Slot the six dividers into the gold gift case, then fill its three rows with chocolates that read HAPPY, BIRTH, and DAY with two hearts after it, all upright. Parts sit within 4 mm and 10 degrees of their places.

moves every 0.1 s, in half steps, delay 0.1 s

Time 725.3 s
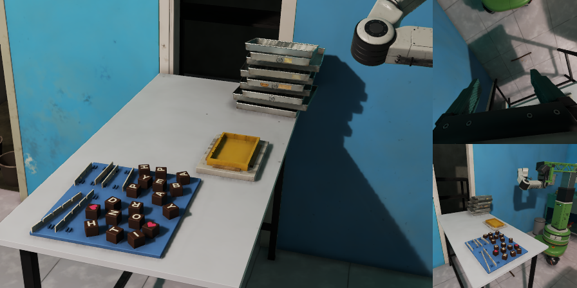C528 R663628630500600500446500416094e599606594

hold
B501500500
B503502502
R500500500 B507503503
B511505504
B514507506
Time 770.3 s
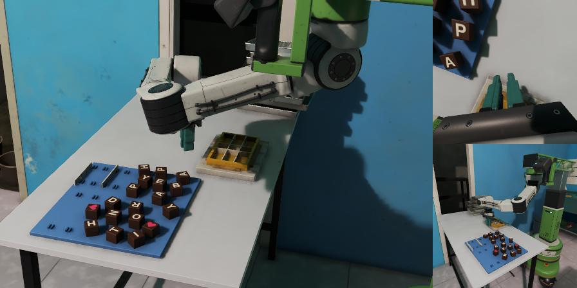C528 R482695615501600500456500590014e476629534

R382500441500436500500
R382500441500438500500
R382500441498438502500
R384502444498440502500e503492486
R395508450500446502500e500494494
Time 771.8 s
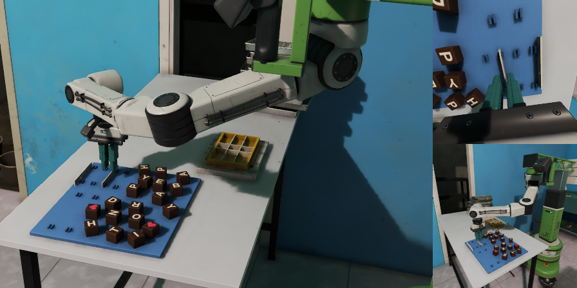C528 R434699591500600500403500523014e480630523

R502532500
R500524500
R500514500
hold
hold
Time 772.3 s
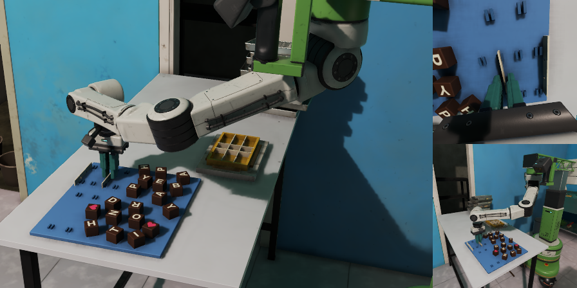C528 R434705591500600500403500523014e481634524

hold
R500498500500500500486
hold
hold
hold
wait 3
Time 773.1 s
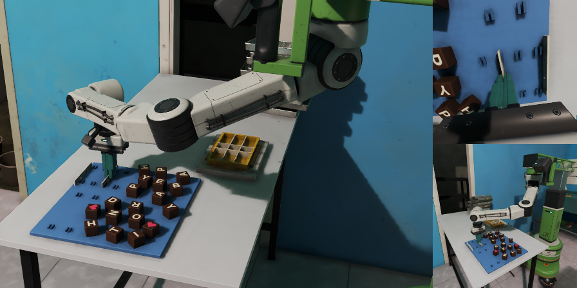C528 R434705591500600500403500523002e481634524

hold
R500492500
R500480500
R502464500
R506452502500502500500e495472492
R519454511500510500500e495472492
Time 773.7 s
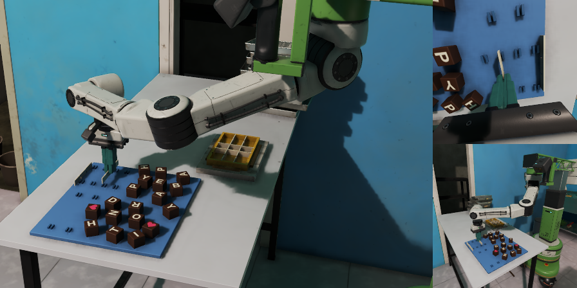C528 R435700591500600500403500523002e480632523

R542468523500522500500
R569484539500536498500
R592494555502548498500
R608500564502554498500e495504518
R614500564502558498500e492502527
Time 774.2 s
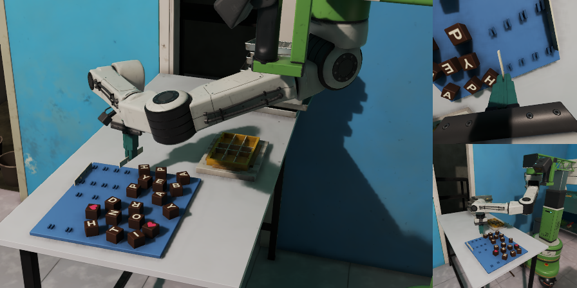C528 R451694601501600501414500551002e480629523

R616500564500560498500e489502537
R618500567500558498500e486502549
R618500567502558498500
R616498566502558498500
R616500566500558498500
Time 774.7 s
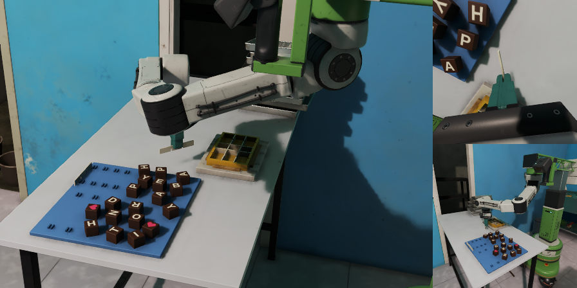C528 R481694618502600501452500588002e477630533

R616500566500560498500
R616500564500560496500
R614498564500558496500e501500604
R608500562500554498500e506498607
R592504553502546498500e512502591
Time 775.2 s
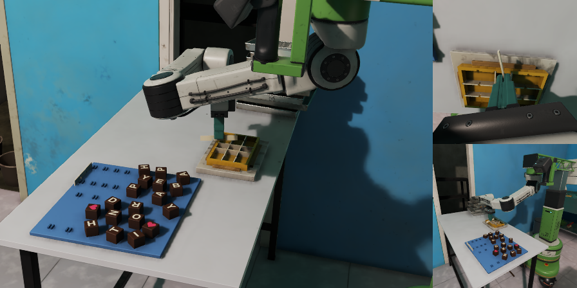C528 R511694635504600499504500600002e475631558

R567510539500534498500
R538510523500520498500
R517508509
R506502502500502500500
R502500500
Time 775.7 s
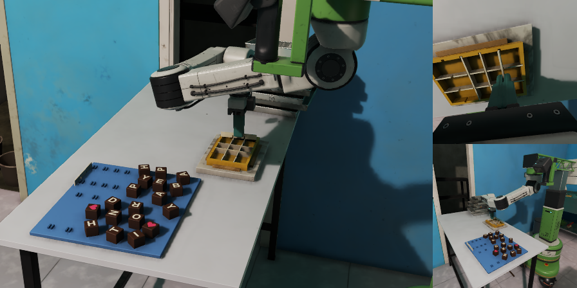C528 R524696643505600499525500597002e477632573

hold
hold
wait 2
R500502500
R500504500502500500500
R500506500
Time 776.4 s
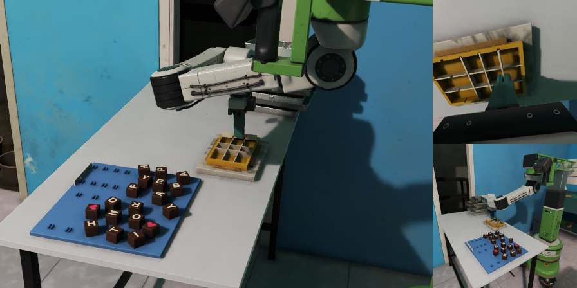C528 R524697643505600499525500597002e477632574

R498508500
R498506500
R498504500
R500506500
R500510500
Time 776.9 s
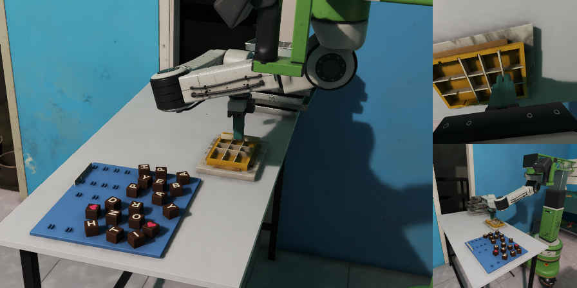C528 R523698643504600499525500597002e478633573

R500512500502500504500
R500512500502500506500
R502512500
R502514500500500504500
R500514500
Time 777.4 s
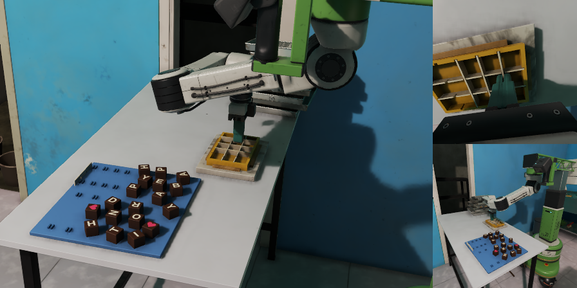C528 R523701643502600500526500597002e478634573

hold
R500500500
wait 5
R500500500500500500512
hold
hold
hold
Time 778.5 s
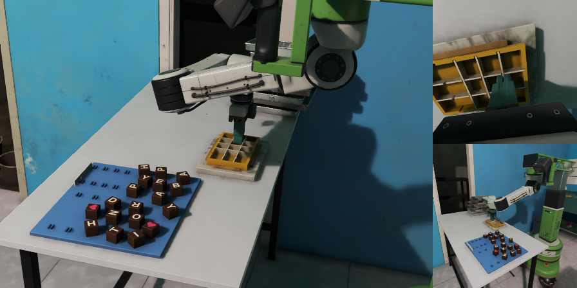C528 R524702643500600500526500597002e478635574

hold
hold
hold
R500490500
R500476498
R488468493500494500500
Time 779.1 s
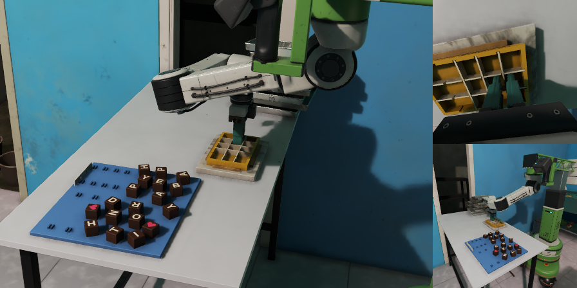C528 R523701643500600500526500597014e478634574

R471468486500488500500
R440476474500474500500
R411490460500462500500
R387498448500452498500
R378500443500448500500e493492399
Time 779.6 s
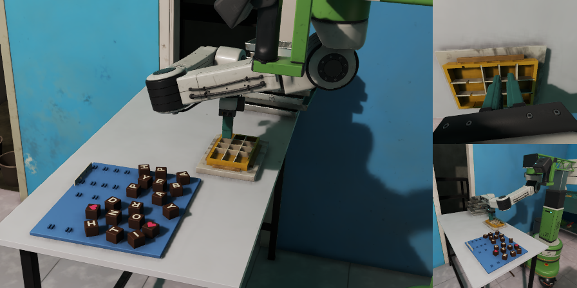C528 R512695637500600500508500600014e475631563

R374500443500446500500e499490408
R372500443500446500500e504494418
R372500443500446500500e507496428
R372500441500446502500e508496440
R374498441498446502500e507494452
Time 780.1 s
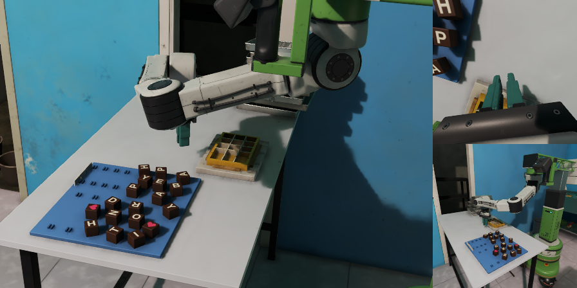C528 R479695622501600501461500592014e476630539

R374498443500446500500e504492466
R374500443500446500500
R372500443500446502500
R374500443500446502500
R376502445500446502500
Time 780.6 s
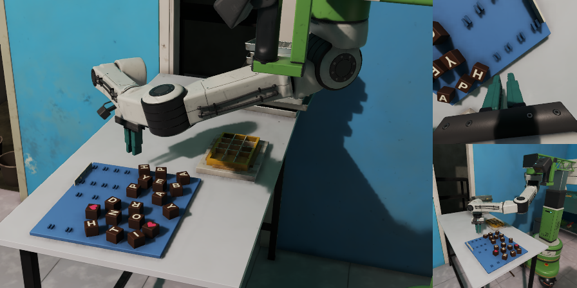C528 R445695607501600501422500562014e477629531

R385508450500450500500
R399514457500458500500e492494531
R428518469498470502500
R459514483498484502500
R484508495500494502500
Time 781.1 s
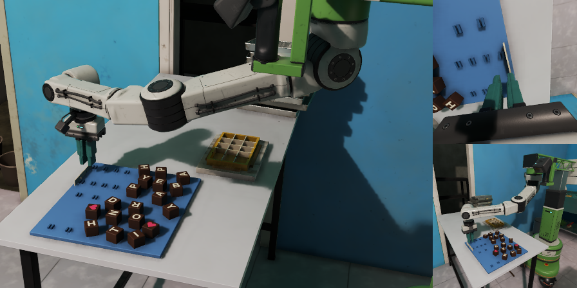C528 R418698594501600501403501525014e476628536

R496502500500498502500
hold
hold
hold
R500514502
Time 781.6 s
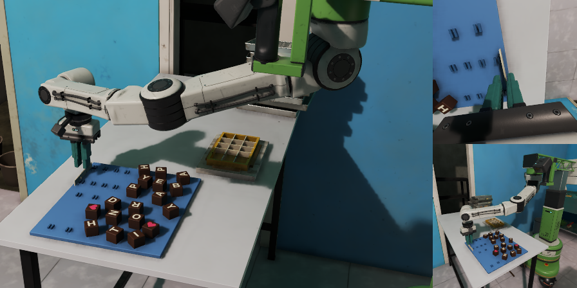C528 R416699593500600500403500522014e475628537

R500528502
R500530502
R500522500
R500514500
hold
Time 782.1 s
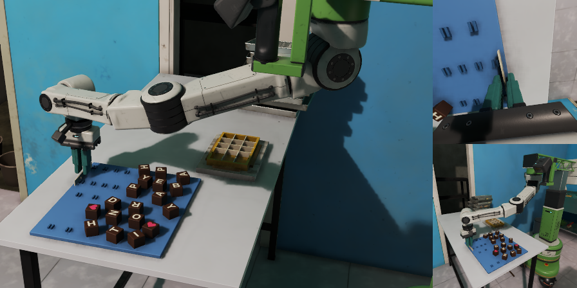C528 R415705593500600500403500522014e476631539

R500498502500500502500
hold
hold
R500500500500500500487
hold
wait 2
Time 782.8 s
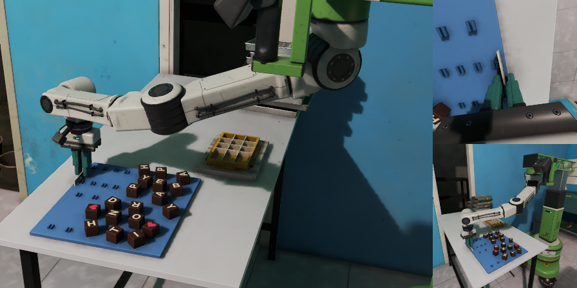C528 R415705593500600500403500522014e476632539

hold
hold
hold
hold
R500490500
R500478500
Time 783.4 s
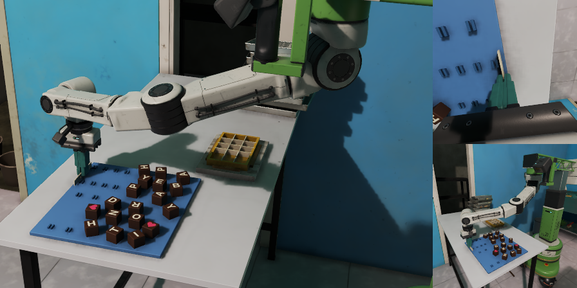C528 R415705593500600500403500522002e476632539

R502464500500502500500
R506454500
R524456504500510500500e498476476
R549468510500522500500
R581484518500536498500
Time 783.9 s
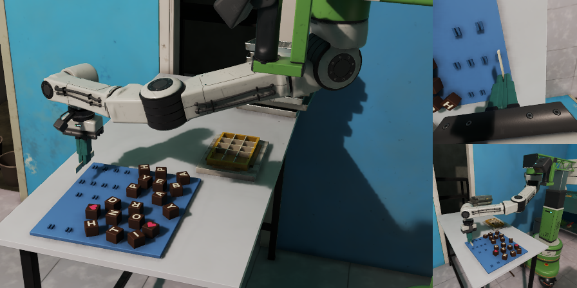C528 R419696594499600500404499528002e475627536

R605492524502548498500
R622498527502554498500e513508459
R630500529502558496500e513506465
R632500530500560496500e510508477
R632502530500560496500e507510488
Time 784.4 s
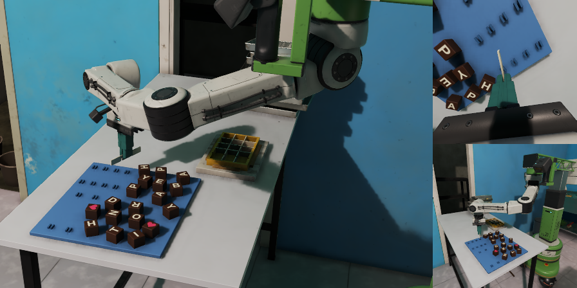C528 R448694601500600502426499567002e479628524

R632502532500560496500e502506500
R632500532500560496500e497504510
R632500532500560498500e495506520
R632500530500560498500e492506531
R632500532500560496500e489506547
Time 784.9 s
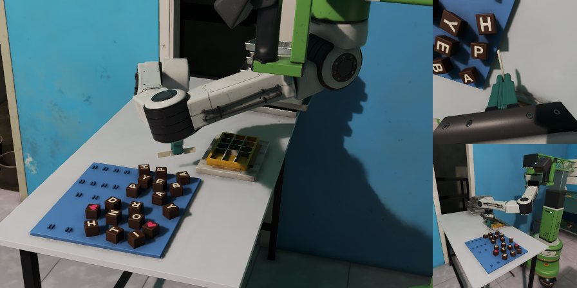C528 R482694609502600501471500596002e479630525

R632500530500558496500e486504557
R620502527500554498500
R605506524500548498500
R577508518500536498500
R545510509500520498500
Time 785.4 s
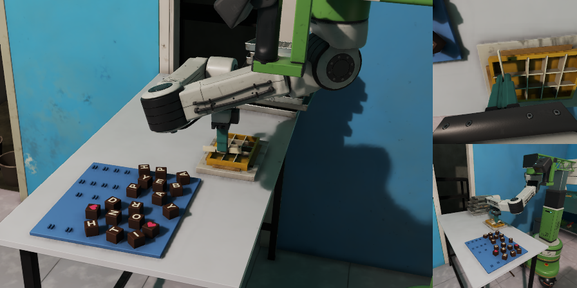C528 R513695616504600500520500598002e476631540

R520508505500508498500
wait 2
R500498500500500500500
hold
R500500500
R500502500
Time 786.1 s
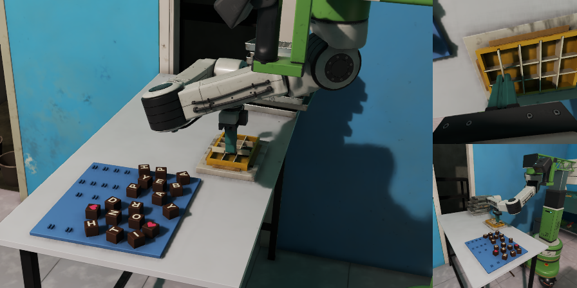C528 R517696617505600499526500597002e476633544

R502504500
R500506500
R500508500
R498506500
R498506500
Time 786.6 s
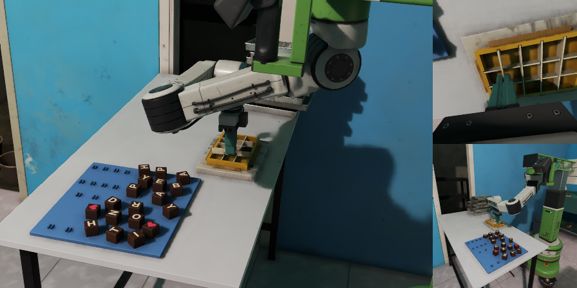C528 R517698617505600499526499597002e476634544

R498506500500500502500
R500510500
R502510500502500504500
R502512500502500506500
R502512500
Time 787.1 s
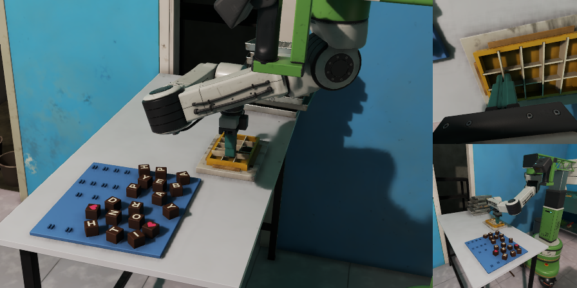C528 R517700617503600500525499597002e476635544

R500514500500500502500
R500512500502500502500
R500508500
hold
hold
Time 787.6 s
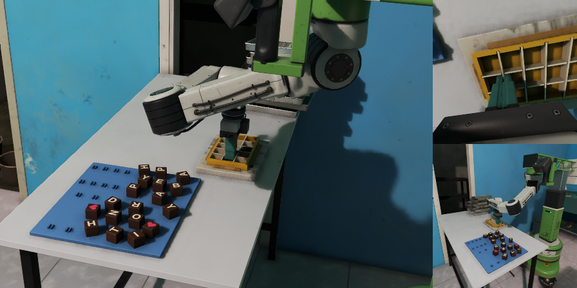C528 R517702617500600501526499597002e477635545

R500500500
hold
hold
hold
R500500500500500500538
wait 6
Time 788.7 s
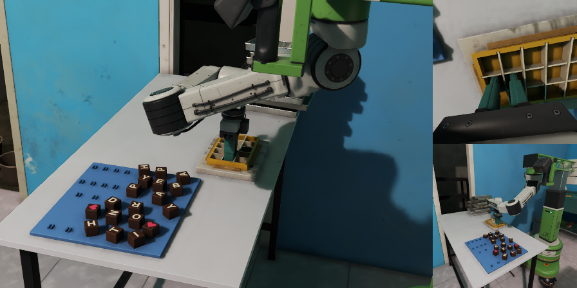C528 R517702617500600501526499597027e477635544

hold
R502494500
R502484500
R496474494
R487468483500494500500
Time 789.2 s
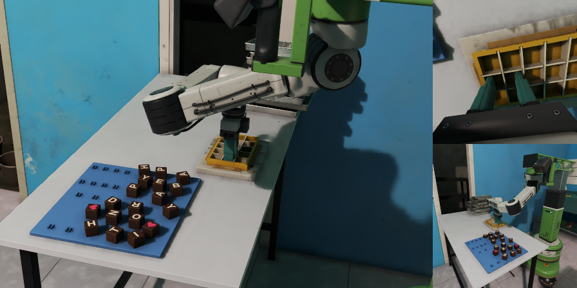C528 R517701617500600501526499597040e476635545

R468468466500488500500
R448480438500478500500
R430492417500472500500
R419500404498468500500
R413500398498466500500
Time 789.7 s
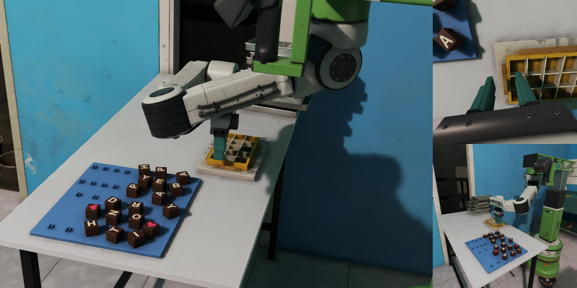C528 R507695605500600501512499599040e478630527

R411500395500464500500
R415502402500466500500
R426508412500470500500
R443512432500476502500e538484445
R465512457498486502500e520492473
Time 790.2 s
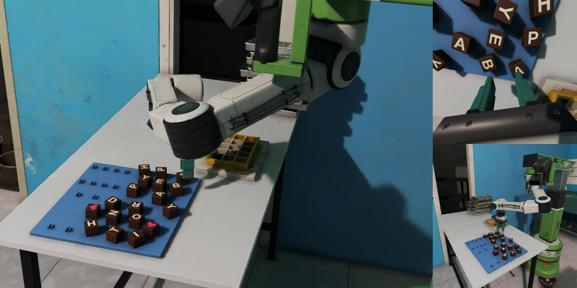C528 R485696579500600501481499598040e493625497

R483508481498494500500
R494504494
hold
hold
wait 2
R502510502
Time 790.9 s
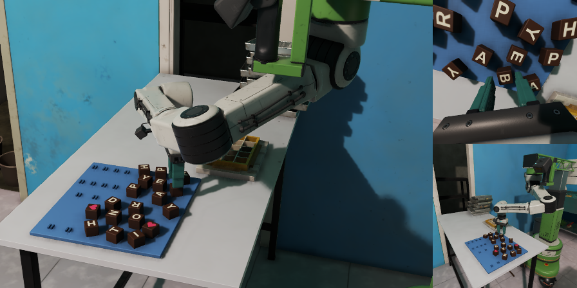C528 R480698573500600500475500597040e496625493

R502520502500500502500
R502524502
R500518500
R500510500
hold
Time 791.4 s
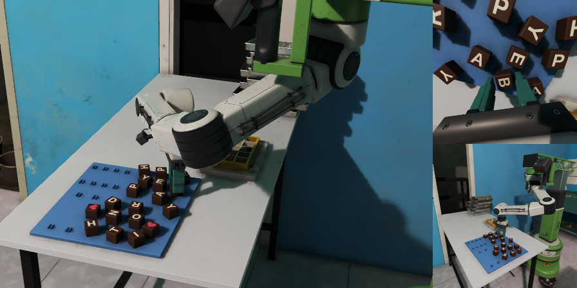C528 R480702573499600500475500597040e496627494

hold
R500500500500500500487
hold
hold
hold
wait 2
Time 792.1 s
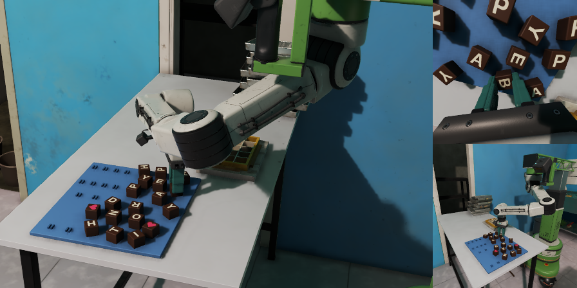C528 R480703573499600500475500597029e496627494

R500496500
R500484500
R502470500500498500500
R504456502500496500500
R509450511500492500500
R530462532500476500500
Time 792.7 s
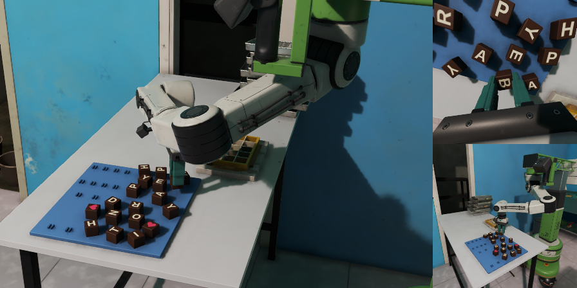C528 R480696574499600500473500596029e496625493

R552478558500456500500
R574492582500438500500
R587498594500428500500e453552597
R593500603500422498500e456560615
R593500603500420498500
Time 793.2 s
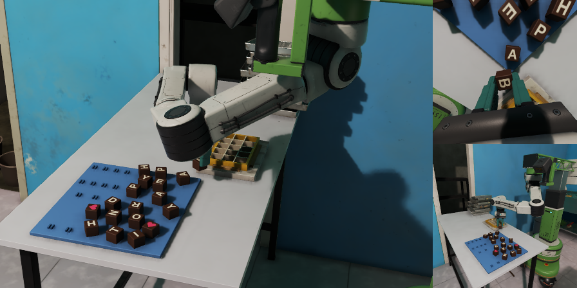C528 R497692592499600500431500572029e487631508

R586504592500426500500e477562627
R571510577500438500500e476528607
R546512551502458500500e485506573
R524510526502478500500
R509506509
